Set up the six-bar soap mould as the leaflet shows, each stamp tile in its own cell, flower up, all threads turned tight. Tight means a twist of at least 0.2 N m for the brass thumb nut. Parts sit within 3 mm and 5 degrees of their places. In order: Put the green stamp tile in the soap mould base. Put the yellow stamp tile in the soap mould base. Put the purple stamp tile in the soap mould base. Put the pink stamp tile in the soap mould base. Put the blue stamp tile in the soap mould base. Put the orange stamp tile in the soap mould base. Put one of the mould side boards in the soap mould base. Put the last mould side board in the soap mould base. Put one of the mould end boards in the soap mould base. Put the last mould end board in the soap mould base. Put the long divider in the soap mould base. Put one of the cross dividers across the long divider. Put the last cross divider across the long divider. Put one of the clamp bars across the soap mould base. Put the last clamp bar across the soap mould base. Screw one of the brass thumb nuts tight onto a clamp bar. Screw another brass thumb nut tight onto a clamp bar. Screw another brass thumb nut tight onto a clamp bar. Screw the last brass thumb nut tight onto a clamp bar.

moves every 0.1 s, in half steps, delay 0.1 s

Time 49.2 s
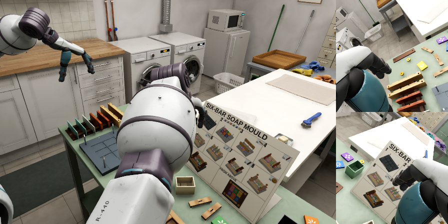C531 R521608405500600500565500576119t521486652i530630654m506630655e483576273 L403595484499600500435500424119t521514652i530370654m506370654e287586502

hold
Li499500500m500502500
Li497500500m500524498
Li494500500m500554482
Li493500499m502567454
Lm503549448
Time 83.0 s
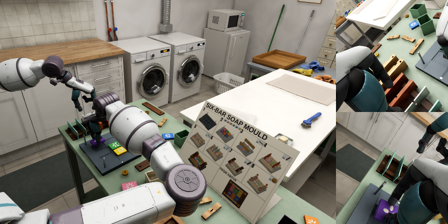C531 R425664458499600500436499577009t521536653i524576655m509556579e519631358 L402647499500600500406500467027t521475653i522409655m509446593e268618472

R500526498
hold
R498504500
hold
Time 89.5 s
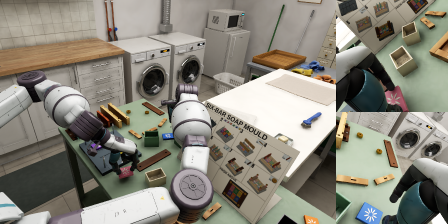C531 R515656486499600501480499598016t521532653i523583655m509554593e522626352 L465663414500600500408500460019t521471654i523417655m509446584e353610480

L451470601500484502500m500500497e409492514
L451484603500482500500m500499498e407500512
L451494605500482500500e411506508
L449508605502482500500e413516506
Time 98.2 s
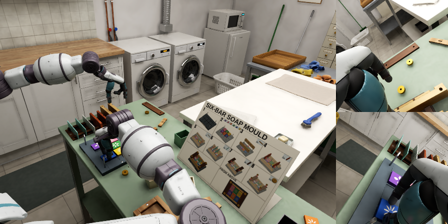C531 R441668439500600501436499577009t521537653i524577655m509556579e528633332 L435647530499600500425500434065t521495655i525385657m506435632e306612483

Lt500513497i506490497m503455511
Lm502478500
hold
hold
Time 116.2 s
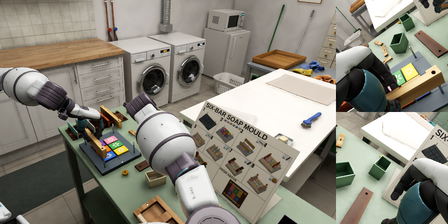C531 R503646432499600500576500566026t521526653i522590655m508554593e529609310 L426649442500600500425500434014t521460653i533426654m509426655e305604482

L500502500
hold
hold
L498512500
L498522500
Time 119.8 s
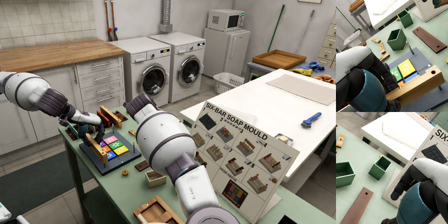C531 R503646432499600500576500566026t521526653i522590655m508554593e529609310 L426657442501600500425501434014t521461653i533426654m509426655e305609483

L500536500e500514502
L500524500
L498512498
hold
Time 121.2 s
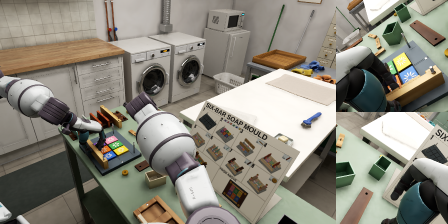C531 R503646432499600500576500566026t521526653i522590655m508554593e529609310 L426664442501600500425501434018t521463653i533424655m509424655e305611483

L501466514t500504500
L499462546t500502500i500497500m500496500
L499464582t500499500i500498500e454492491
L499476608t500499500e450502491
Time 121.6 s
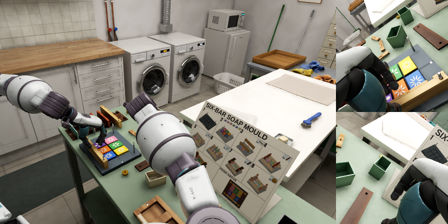C531 R503646432499600500576500566026t521526653i522590655m508554593e529609310 L426657449500600500425501434027t521467653i533420654m509420655e300609482

L498486620e454510491
L498492624500498500500e462516494
L500490626i501499500e472508494
L498492624
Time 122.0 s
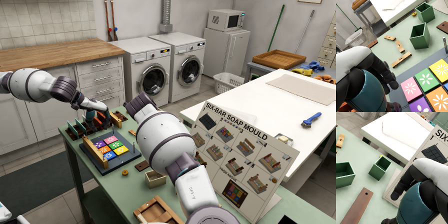C531 R503646432499600500575500566026t521526653i522590655m508554593e529609310 L426654471500600500425500434027t521466653i533419655m509418655e293611481

L500490624
L500492624e500504500
L498494622
L499496614
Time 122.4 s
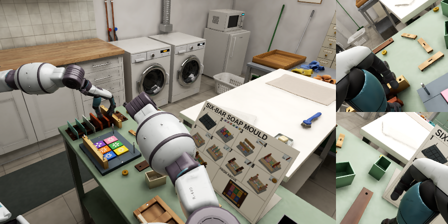C531 R503646432499600500576500566026t521526653i522590655m508554593e529609310 L425652502500600499425499434027t521466653i534418655m509418655e291613481

L500504600
L502516568
L502526534e506508502
L501522510e498504500
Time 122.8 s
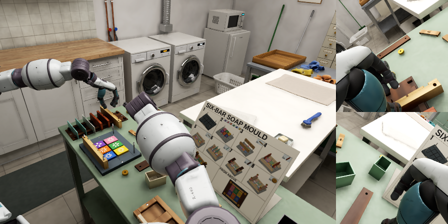C531 R503646432499600500576500566026t521526653i522590655m508554593e529609310 L425653520500600499425500434027t521466653i534418655m509418655e293615481

hold
hold
hold
L500524500
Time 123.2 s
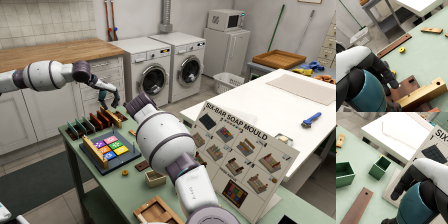C531 R503646432499600500575500566026t521526653i522590655m508554593e529609310 L425656521500600500425500434027t521466653i534418655m509418655e293615481

L498548500500500502500t500499500i500502500m500502500
L498556500t500496500i500505500m500505500
L500546500m500505500
L500526500t500496500i500505500m500505500
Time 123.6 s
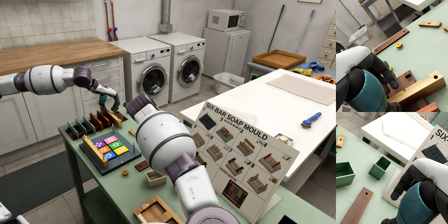C531 R503646432499600500576500566026t521526653i522590655m508554593e529609310 L425664521499600500425500434024t521465653i534420655m509420655e293619482

Lt500497500i500505500m500505500
Lt500497500i500505500m500505500
Lt500501500i499501500m500501499
Lt501494498i499502499m500503498
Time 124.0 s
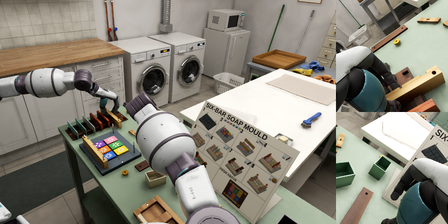C531 R503646432499600500576500566026t521526653i522590655m508554593e529609310 L425667521500600500425500434017t521462653i534425655m509425655e292620482

Lt501487496i499505498m499506497
Lt502482495i499508497m499508497
hold
L500496500m500508497e502494500
L500478500e502486500
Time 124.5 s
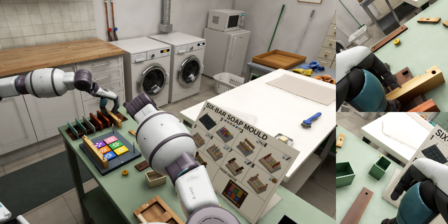C531 R503646432499600500576500566026t521526653i522590655m508554593e529609310 L425667521500600500425500434014t521460653i534426654m509426654e292620482

L502454498500502500500e500476498
L505432490500514500500
L509420483500528498500
L512436473500542500500
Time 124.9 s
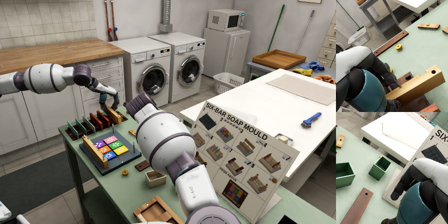C531 R503646432499600500576500566026t521526653i522590655m508554593e529608310 L426658521500600500422500437014t522460653i534426654m509426655e293616481

L516448469500552500500
L518464465498560500500e520500505
L521474461498564500500e524500506
L521480459500566500500
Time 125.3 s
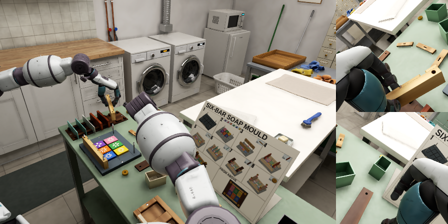C531 R503647432499600500576500566026t521526653i522590655m508554593e529609310 L429646513500600500403500476014t522460653i534426654m509426655e297615482

L521482459500568500500
L521490457498570500500
L525494456498572500500e563512510
L525496456498574502500
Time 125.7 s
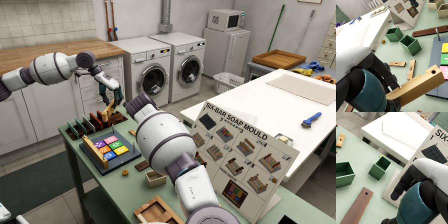C531 R503646432499600500576500566026t521526653i522590655m508554593e529609310 L434643503501600501404500527014t522460653i534426654m509426655e307618484

L525496454498576502500
L525498454500576502500e590510506
L525498454500576502500e588500500
L523496453500576502500e592498496
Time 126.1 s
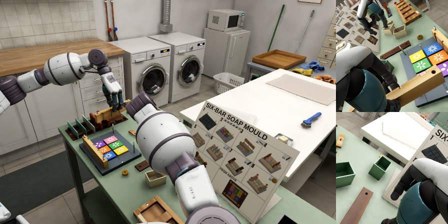C531 R503646432499600500576500566026t521526653i522590655m508554593e529609310 L438642495501600501429500570014t522460653i534426654m509426655e321620485

L523494451500576502500e595496492
L523498451500574504500e601494490
L525496454500574504500e593486484
L525498454502576504500e587454480
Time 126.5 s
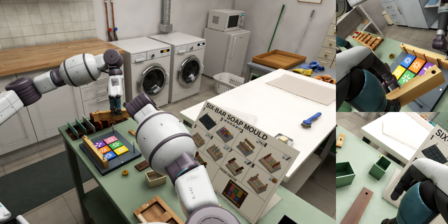C531 R503646432499600500576500566026t521526653i522590655m508554593e529609310 L443641485502600500478500597014t522460653i534426654m509426655e340619484

L525496452502576502500e574422475
L523494451502574502500e566410468
L523494453502574502500
L521500455502570502500e559392454
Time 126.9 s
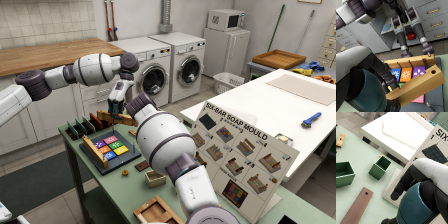C531 R503646432499600500576500566026t521526653i522590655m508554593e529608310 L449640473501600500540500592014t522460653i534426654m509426655e359602477

L519514461500562502500e551390449
L514514475502544502500e534436464
L507522484502526500500e521482485
L502518494
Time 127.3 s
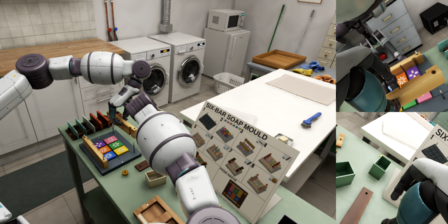C531 R504646432499600500576500566026t521526653i522590655m508554593e529609310 L452643466500600499572500570014t522460653i534426654m509426655e367588470

L500506500500502500500
hold
hold
L500500500498500500500
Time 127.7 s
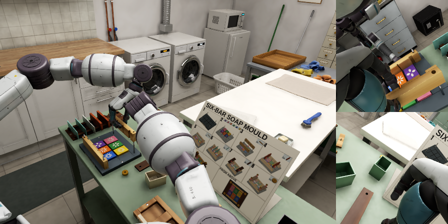C531 R503646432499600500575500566026t521526653i522590655m508554593e529609310 L453645466500600499575500566014t522460653i534426654m509426655e368588470

L498504502
L498508502498500500500
L498510500
L500510500
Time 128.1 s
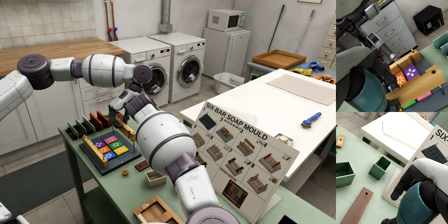C531 R503646432499600500576500566026t521526653i522590655m508554593e529609310 L452646466500600498575501566014t522460653i534426654m509426655e368589470

L500512500
L500512498e500500500
L500510500
L500504500
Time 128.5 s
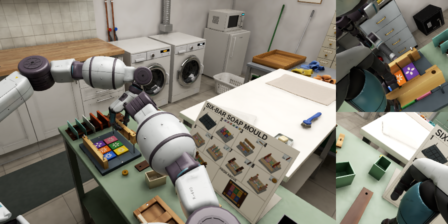C531 R503646432499600500576500566026t521526653i522590655m508554593e529609310 L452649466500600498575501566014t522460653i534426654m509426655e367590471

hold
L500500500
hold
L500502500
L500512500
L500522500
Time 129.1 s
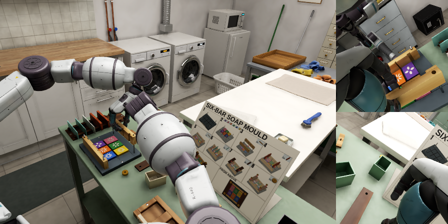C531 R503646432499600500576500566026t521526653i522590655m508554593e529609310 L452650466500600498575501566014t522460653i534426654m509426655e367590471

L500516500t500484495m499509496
L500504500
hold
hold
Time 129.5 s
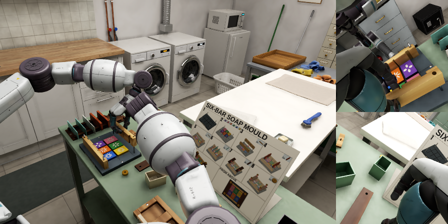C531 R503646432499600500575500566026t521526653i522590655m508554593e529609310 L452653466500600498575501566014t521460653i534426654m509426654e367592471

L498498498
L496496496
L500496496
L504498498
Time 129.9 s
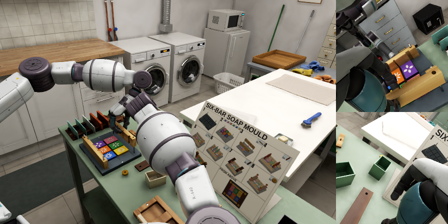C531 R503646432499600500576500566026t521526653i522590655m508554593e529609310 L452652465500600498575501566014t521460653i534426654m509426654e367592472

L504500500
L504500502
L502498504
L500498504
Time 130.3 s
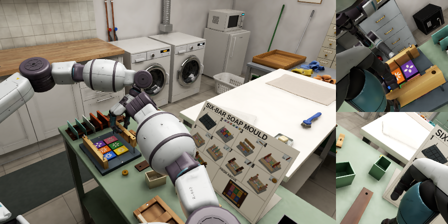C531 R503646432499600500576500566026t521526653i522590655m508554593e529609310 L453652465500600498575501566014t521460653i534426654m509426654e368592471

L498500504
L496500504e496494500
L496500502e496494500
L496498498e496494500
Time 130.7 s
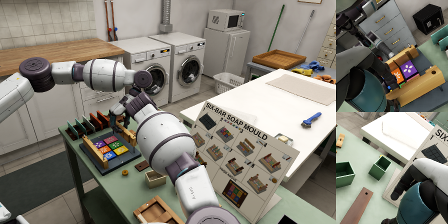C531 R503646432499600500576500566026t521526653i522590655m508554593e529609310 L452652466500600498575501566014t521460653i534426654m509426654e367591471

L498500496
L500500496
L502500498500502500500
L502500500
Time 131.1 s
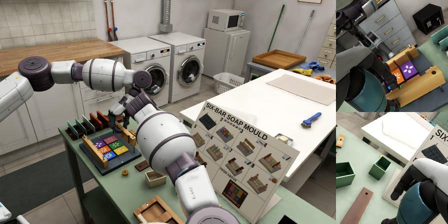C531 R503646432499600500575500566026t521526653i522590655m508554593e529609310 L452652465500600498575501566014t521460653i534426654m509426654e367591471

L502502500
hold
hold
L500500500
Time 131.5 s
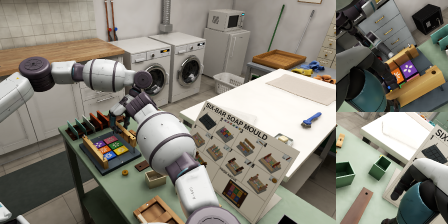C531 R503646432499600500576500566026t521526653i522590655m508554593e529609310 L452653465500600498575501566014t521460653i534426654m509426654e367591471

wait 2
L500514500
L500530500
L500540502e504516504
L500540502e500514504
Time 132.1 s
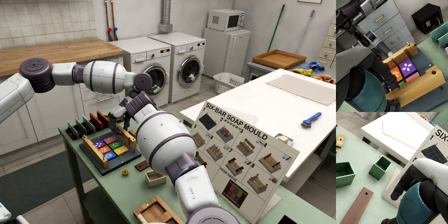C531 R503646432499600500576500566026t521526653i522590655m508554593e529609310 L452656465500600498575501566014t521460653i534426654m509426654e368594472

L500534500e500514504
L500526500
L500514498
hold
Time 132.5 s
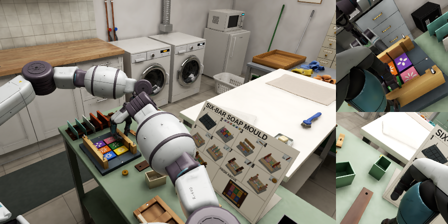C531 R503646432499600500576500566026t521526653i522590655m508554593e529609310 L452664466500600498575501566014t521460653i534426654m509426654e368597473

L500500500
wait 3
Rt500499501i500502501m500500501
Rt500491502i501512502m499502514
Rt500478502i502523502m499512538
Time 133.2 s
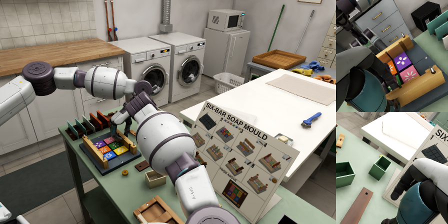C531 R503646432499600500576500566028t521525654i522592655m508554594e529609310 L452664466500600498575501566014t521460653i534426654m509426654e368597473

Rt500467499i506528500m498547556
Rt501473498i510526497m500572546 Lt502484496
Rt500481496m502563522
Ri506508498m502533504
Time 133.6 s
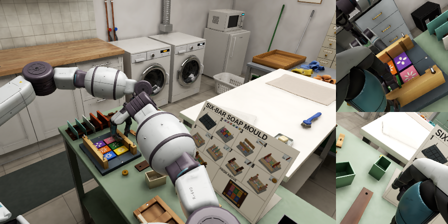C531 R503646432499600500575500566112t522491653i531627655m507619655e529609310 L452664466500600498575501566014t521460653i534426654m509426654e368597473

Ri502503499m502512499
hold
hold
hold
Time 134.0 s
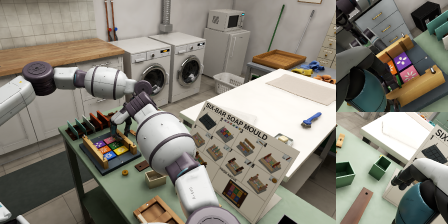C531 R503646432499600500576500566119t521486652i533628654m509631655e529609310 L452664466500600498575501566014t521460653i534426654m509426654e368597473

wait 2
Rt500508502i500498500m500497500 Lt501490497i499505499m499506498
R498500500t500512502i500495500m500494500 Lt500498500i500501500m500501500
R486500501t500514501i500492500m500491500 L500498500t500501500i500499500m500499500
R474502504t500513500i501494499m500490500
R465504510t500510500m500489500 Lt500500499i500499499m500499499
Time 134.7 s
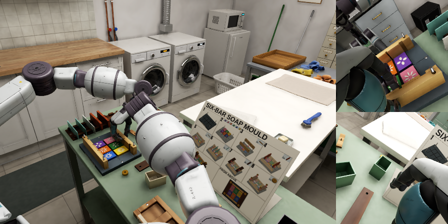C531 R501646432499600500576500565101t522499653i533618657m509623654e529609312 L452664465500600498575501566017t521462653i534425655m509425655e368597473

R457504517t500510500i500496499m500489500 L500498500t500501500i500499500
R450504527t500510500i500493499m500489500e495486546 L498482502500498500500t500503500i500496500m500496500
R446506535t500511500i500491500m500489500e490482559 L492464507500494500500t500505500i500494500m500494500
R441506544t500510500i500490500m500489500 L470450526500480500500t500504500i500495500
